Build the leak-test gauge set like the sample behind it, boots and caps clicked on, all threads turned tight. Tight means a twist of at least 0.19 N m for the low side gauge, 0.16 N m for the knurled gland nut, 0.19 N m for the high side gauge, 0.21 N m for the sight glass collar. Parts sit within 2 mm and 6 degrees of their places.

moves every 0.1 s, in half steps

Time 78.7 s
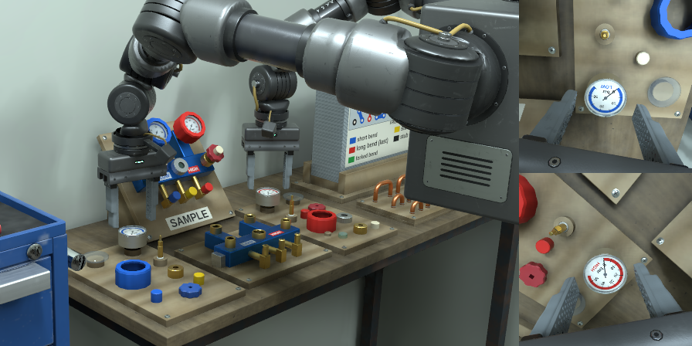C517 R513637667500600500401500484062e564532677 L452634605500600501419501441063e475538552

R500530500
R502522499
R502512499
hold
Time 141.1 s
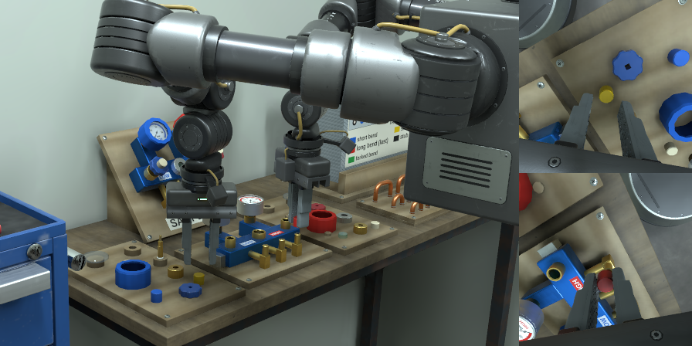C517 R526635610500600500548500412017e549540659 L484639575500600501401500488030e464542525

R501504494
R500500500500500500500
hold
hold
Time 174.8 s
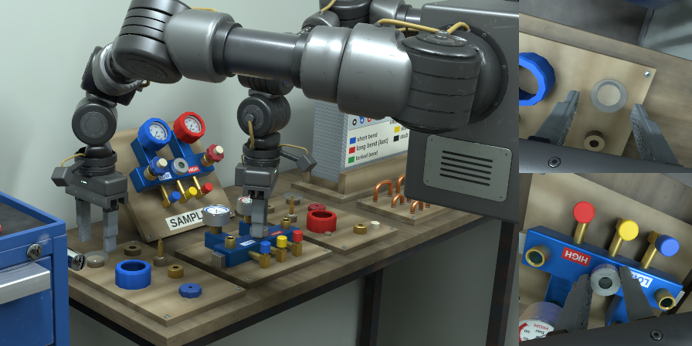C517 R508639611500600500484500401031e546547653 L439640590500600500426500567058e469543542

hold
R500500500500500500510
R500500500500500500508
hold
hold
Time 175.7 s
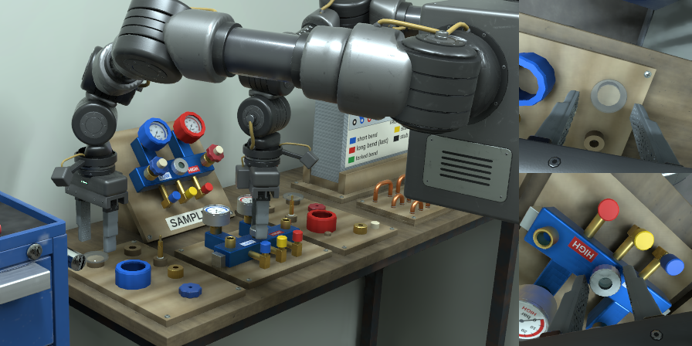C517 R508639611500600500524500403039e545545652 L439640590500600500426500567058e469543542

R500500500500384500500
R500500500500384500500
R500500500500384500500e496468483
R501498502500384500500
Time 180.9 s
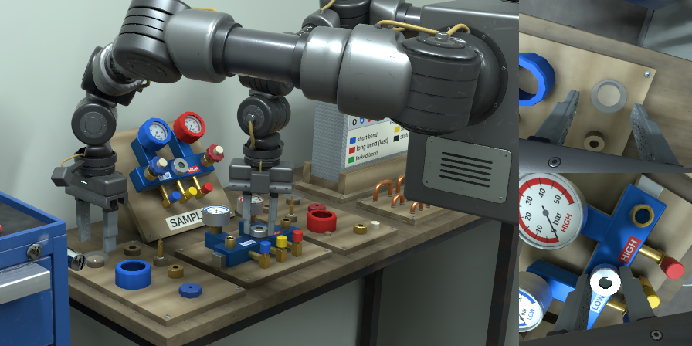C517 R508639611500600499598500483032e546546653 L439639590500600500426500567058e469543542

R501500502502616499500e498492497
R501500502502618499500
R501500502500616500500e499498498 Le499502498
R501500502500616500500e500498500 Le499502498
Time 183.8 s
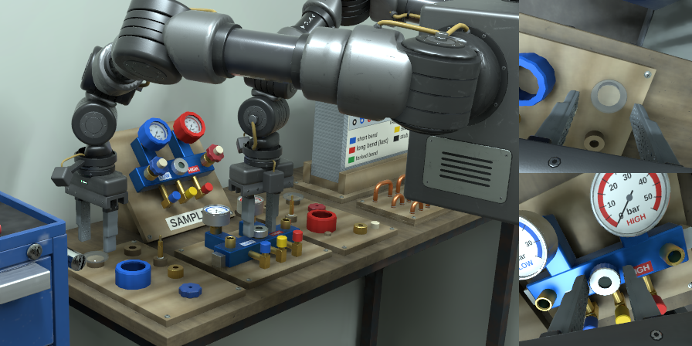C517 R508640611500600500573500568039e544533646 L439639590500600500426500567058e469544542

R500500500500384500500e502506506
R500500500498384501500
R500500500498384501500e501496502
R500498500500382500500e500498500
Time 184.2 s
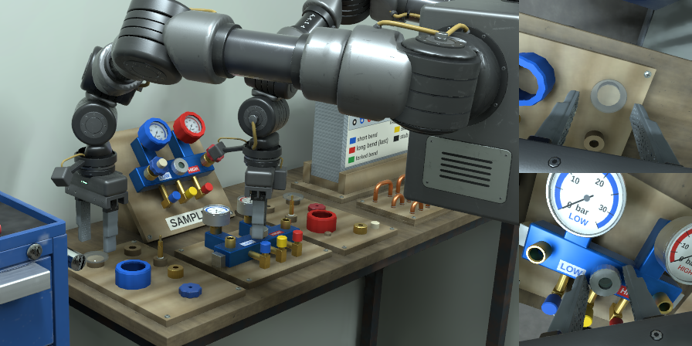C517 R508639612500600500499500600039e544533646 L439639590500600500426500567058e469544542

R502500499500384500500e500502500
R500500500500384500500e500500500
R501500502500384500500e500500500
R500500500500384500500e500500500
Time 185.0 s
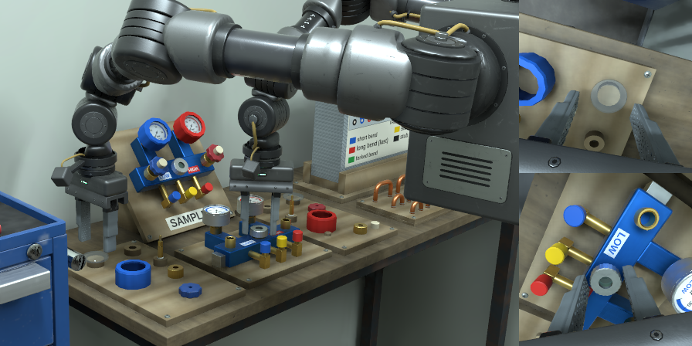C517 R508640611500600500400500491039e544533646 L439640590500600500426500567058e469544542

R500500500500408500500
R501500502500454500500
hold
hold
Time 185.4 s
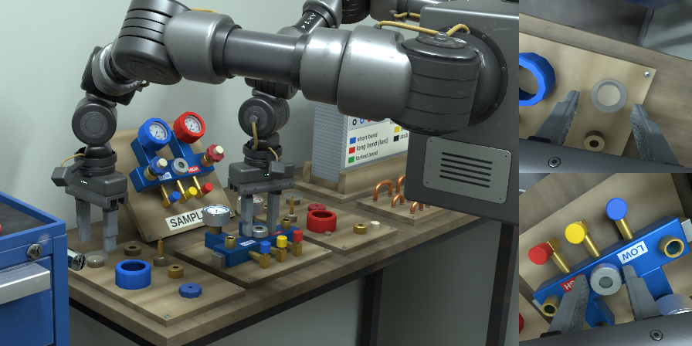C517 R508640612500600500413500451039e544532646 L439639590500600500426500567058e469544542

R501500497500500500483
hold
hold
hold
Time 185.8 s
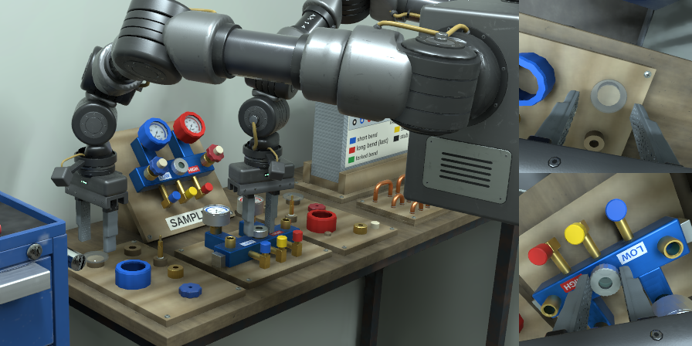C517 R508640611500600500413500451032e544532646 L439640590500600500426500567058e469544542

R500500500500526500500
R500500500500570500500
R500500500500602500500
R500500500500614500500
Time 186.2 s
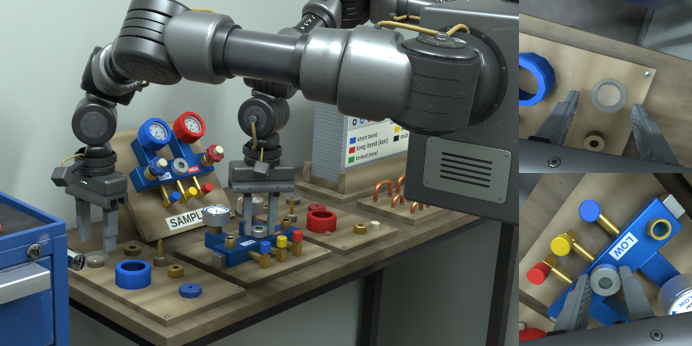C517 R508640611500600500400500490032e544536648 L439640590500600500426500567058e469544542

R500500500498616501500
R500500500498616501500
R500500500500616500500
R500500500500614500500
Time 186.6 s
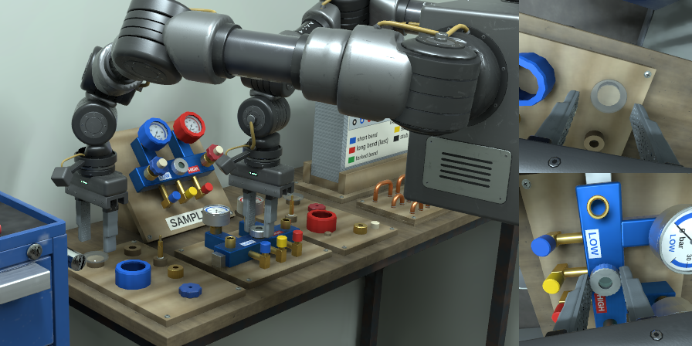C517 R508640611500600500425500566032e545542651 L439640590500600500426500567058e469544541

R500500500500616500500
R500500500500618500500e502512506
R500500500500616500500e500500500
R500500500500616500500e500496500
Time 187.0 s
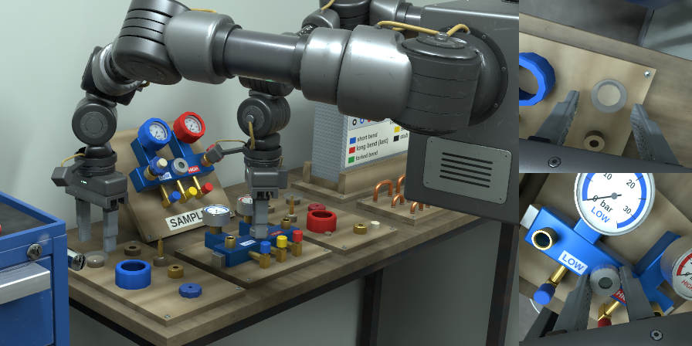C517 R508640611500600500498500600032e545545652 L439639590500600500426500567058e469544541

R500500500500618500500e500502504
R500500500500616500500e500498500
R500500500500616500500e500500500
R500500500500618500500e500498500
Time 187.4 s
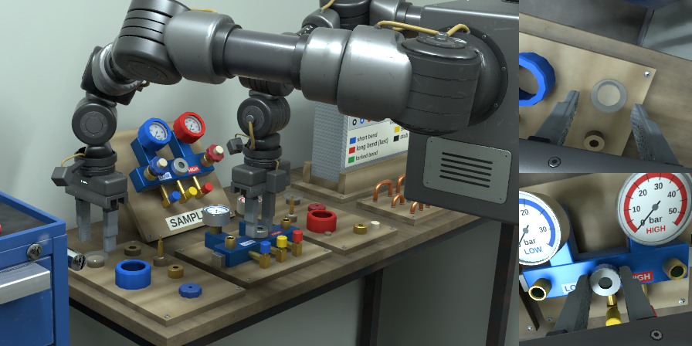C517 R508640611500600500573500568032e545545652 L439640590500600500426500567058e469544542

R500500500500616500500e501502502 Le500502500
R500500500500616500500e500498500
R500500500500616500500e500502500 Le499500498
R500500500500618500500e500498500
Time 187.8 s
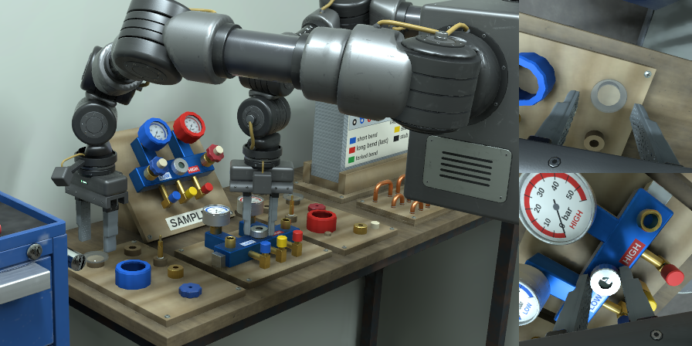C517 R508640611500600500600500493032e545545653 L439639590500600500426500567058e469544541

R500500500500618500500e500502500 Le500498500
R500500500500620500500e500500500
R500500500500618500500e500502500
R500500500500618500500e500500500
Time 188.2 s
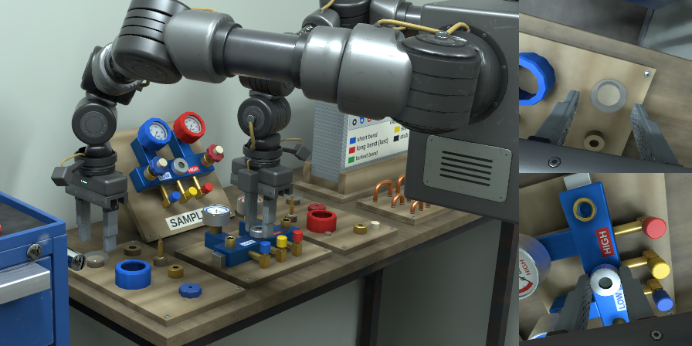C517 R508640611500600500563500423032e545545653 L439639590500600500426500567058e469543542

R500500500500620500500e501506502 Le500500500
R500500500500620500500
R500498500500596500500
R503500501499550498500
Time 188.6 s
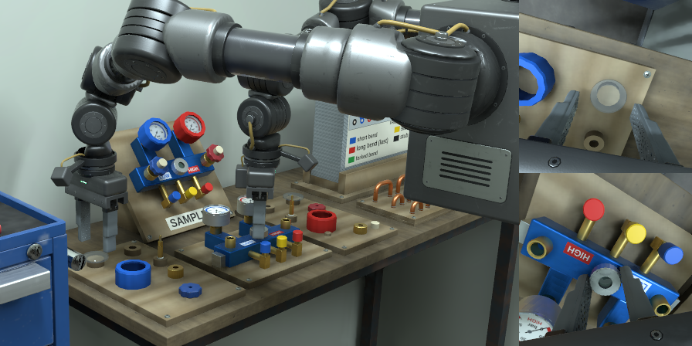C517 R508640611500600500491500400033e546548653 L439640590500600500426500567058e469543542

hold
hold
R500500500500500500510
R500500500500500500508
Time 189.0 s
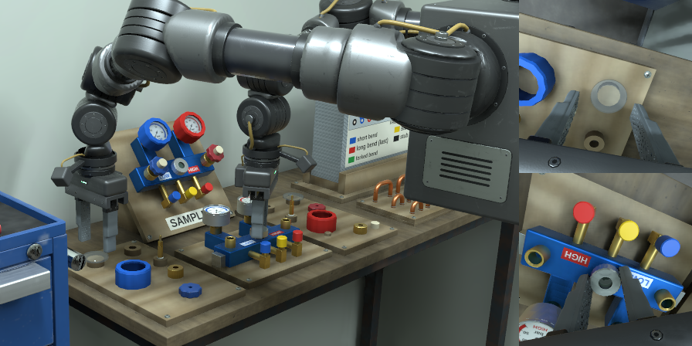C517 R508640611500600500484500401031e546549654 L439640590500600500426500567058e469543542

hold
hold
R500498500500492500500
R500498500500454500500
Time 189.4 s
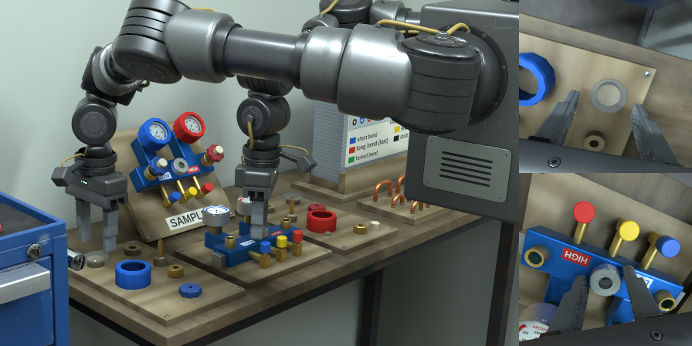C517 R508640611500600500486500401039e546549653 L439640590500600500426500567058e469543542

R500500500500412500500e496474490
R502500499500388500500
R502500499500382500500
R502500499500382500500e497468488
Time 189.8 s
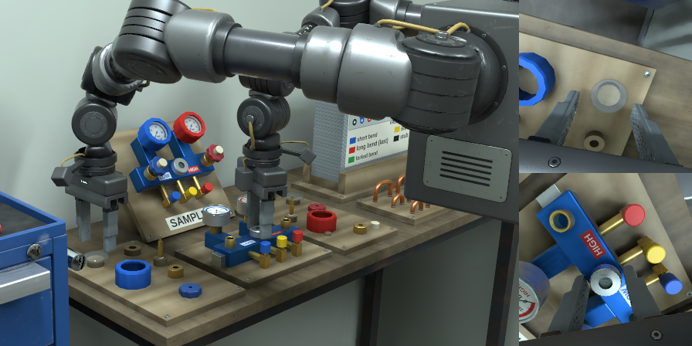C517 R508640611500600500554500416039e545544652 L439639590500600500426500567058e469543542

R501500502500382500500
R501498502500384500500
R500498500500390500500
R500500500500430500500
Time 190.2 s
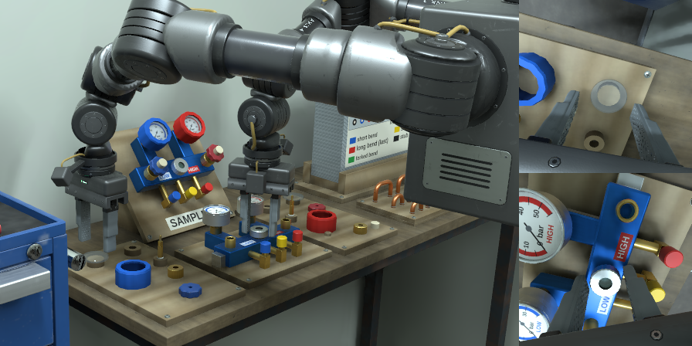C517 R508640612500600500598500481039e545538649 L439639590500600500426500567058e469544542

R500500500500472500500
hold
R500500500500500500483
hold
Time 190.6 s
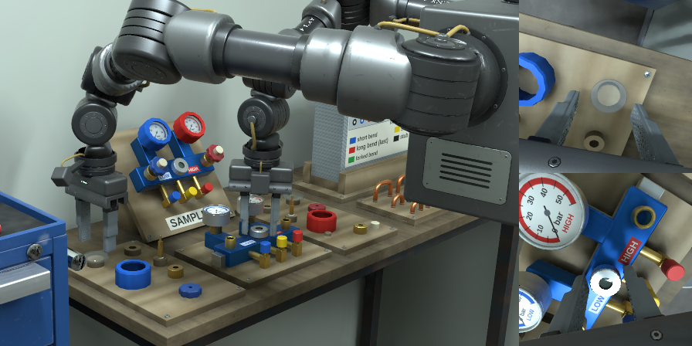C517 R508640612500600500600500494039e544537649 L439640590500600500426500567058e469544542

hold
hold
R500498500500506500500
R500498500500538500500e502502506
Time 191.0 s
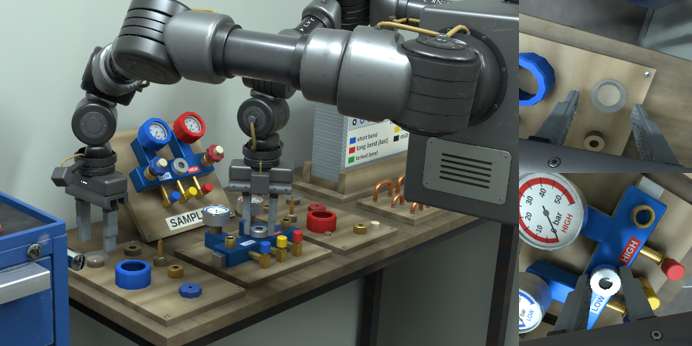C517 R508640612500600500600500490032e544537649 L439640590500600500426500567058e469544542

R500498500500574500500
R500500500500590500500
R500500500500584500500
R500500500500556500500
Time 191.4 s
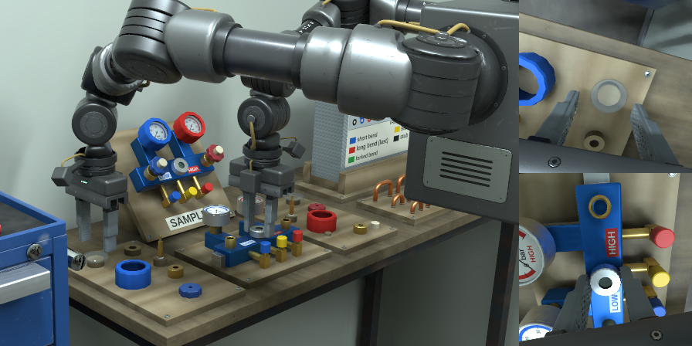C517 R508640612500600500579500439033e545541651 L439640590500600500426500567058e469544542

hold
R500500500
hold
R500500500500504500500
R500500500500526500500e500500500
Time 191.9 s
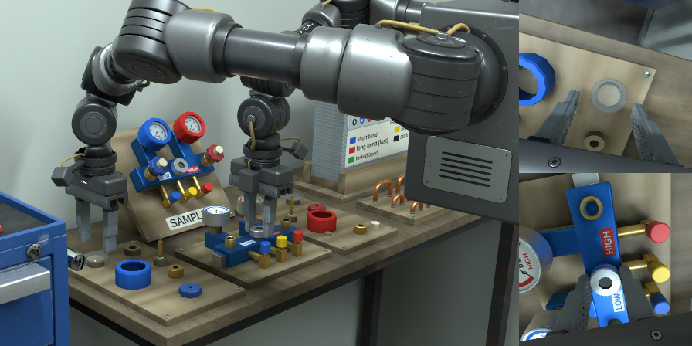C517 R508640611500600500576500435032e545542651 L439640590500600500426500567058e469544542

R500500500500546500500
R500500500500536500500
hold
hold
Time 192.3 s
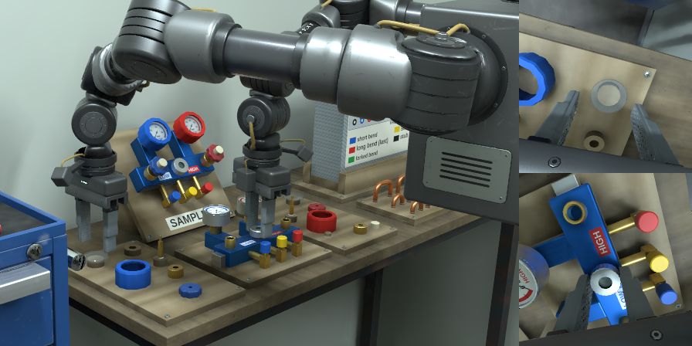C517 R508640611500600500561500421031e545543652 L439640590500600500426500567058e469544542

L498508501
R501500502500504500512 L496518505
L496526505
L498526504
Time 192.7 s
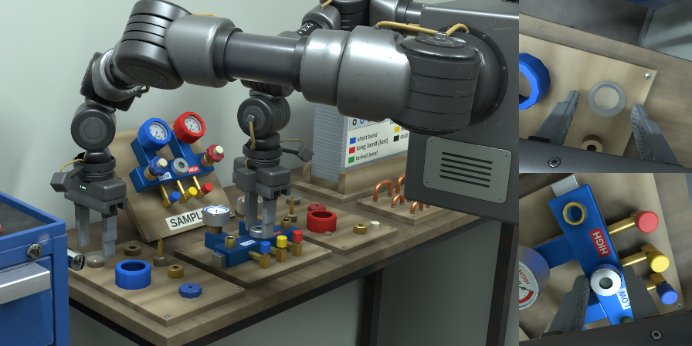C517 R508640612500600500560500420043e545543652 L439643590500600500426500567058e470546543

L499518503
L501508502
L500502500
L500500500500500500481
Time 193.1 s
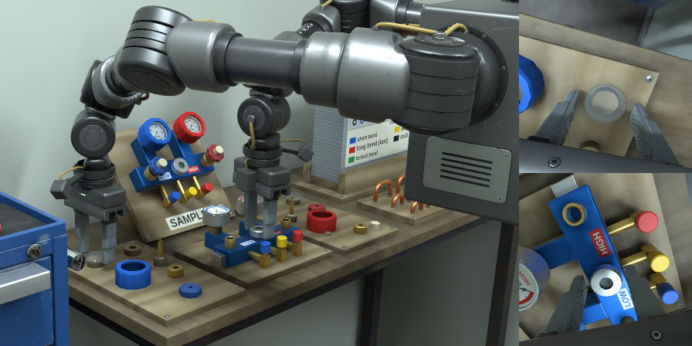C517 R508640612500600500559500420043e545543652 L439645590500600500426500567058e470548544

hold
hold
hold
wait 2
R500486500 L502490499
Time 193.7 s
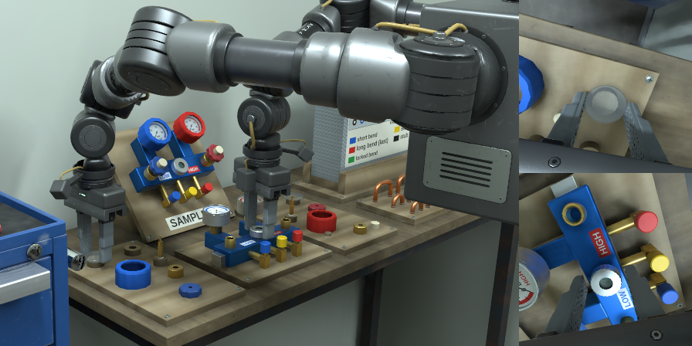C517 R508640612500600500559500420043e545543652 L438645590500600500426500567044e470548544

R500470500 L504480502
R503450508500504500500 L514470507500496500500
R507442522500508500503 L530468514500494500500
R515444552500510500500 L547466522500492500500
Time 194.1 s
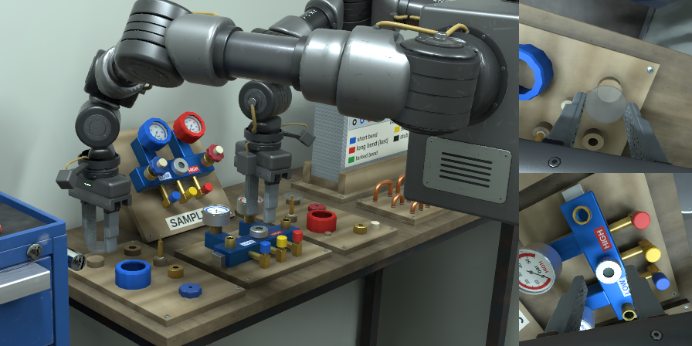C517 R509631613500600500557500418043e547537654 L441640592500600500424500565044e470544543

R522456579500510500505e540462560 L556468528500490500500
R526474597500510500500e549470569 L563472531500490500500
R528490599500510500500 L565474532500490500500
R528500599500512500500 L565476532499490498500
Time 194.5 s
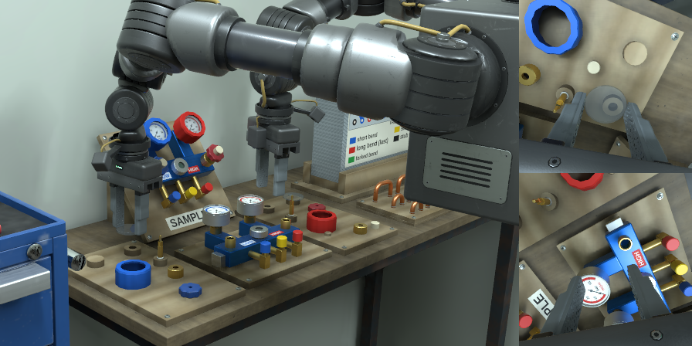C517 R514625631500600500551500414048e556531668 L454634598500600500420500560044e470540544

R526506600500512500505 L565480532499490498500
R527514601500510500500 L565482532499492498500
R529518600500510500500 L565482532500492500500e513488525
R528522599502510499500 L565482532500490500500e516488528
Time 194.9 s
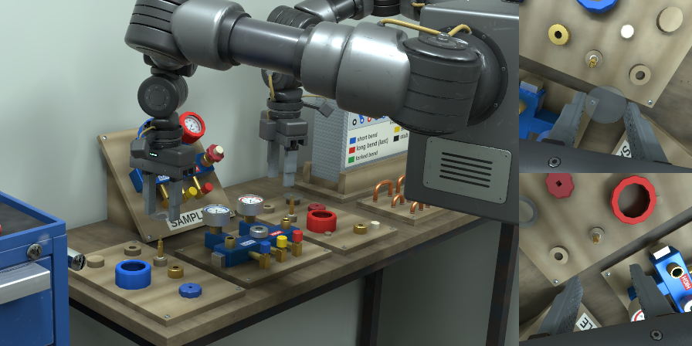C517 R519627652500600500544500410053e568533681 L467630605500600500416500554044e473538548

R525524595502512499504 L566484533500490500500e518490531
R525530595500512500500 L565486532500490500500e518490529
R524532594500510500500 L565488532500490500500e520488532
R523534580500510500500 L559492529500490500500e522482531
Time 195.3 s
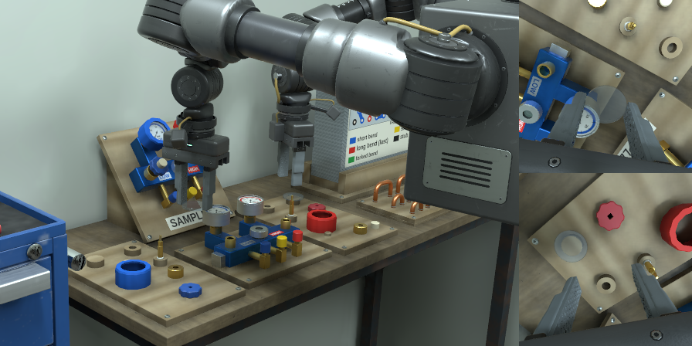C517 R524633672500600500537500407057e577537689 L481627611500600500412500548044e477536555

R517530563500510500500 L547494522500492500500e520486528
R511530540500510500500 L533502514501494497500e514496517
R505520523 L520502509501494497500e508504512
R501512509503504501500 L509504504
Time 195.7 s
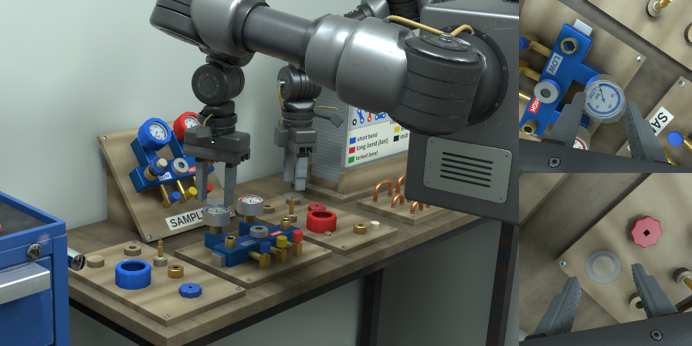C517 R527639682500600499531499405057e580541692 L488627615501600500410501543044e480534559

hold
L500500500
hold
hold
hold
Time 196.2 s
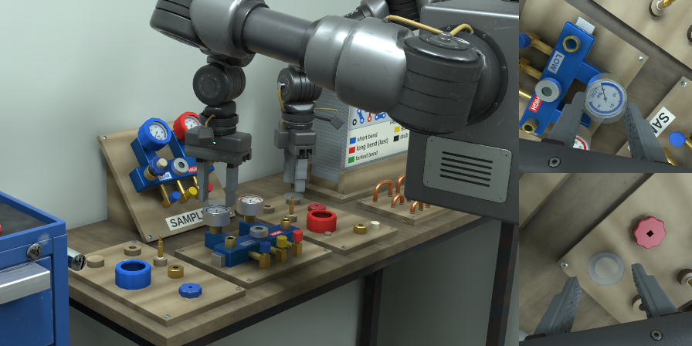C517 R527639682500600500530500405057e580541692 L489627615501600500410501543044e480535559

L502506499
L502512499
L502512499
L500508500
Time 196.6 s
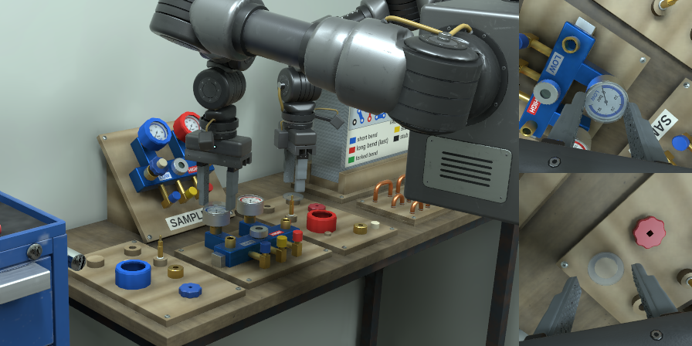C517 R527639682500600500530500405057e580541692 L489629615501600500410501543044e480536559

L500504500
L500504500
hold
hold
